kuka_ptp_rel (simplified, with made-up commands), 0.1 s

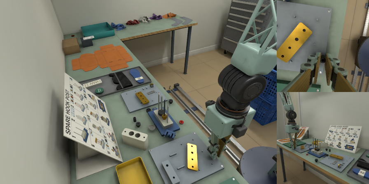R joints 7 40 127 0 13 83, 626 -75 32, 0 0 -100, -100 0 0, 13. Torso joints 152. Base. Camera 998 182 647, -23 -76 -61, -93 35 -8

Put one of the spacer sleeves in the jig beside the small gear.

PTP_REL {A1 0.09, A2 -0.70, A3 -0.01, A4 0.00, A5 0.67, A6 -0.10}
GRIP(8.5)
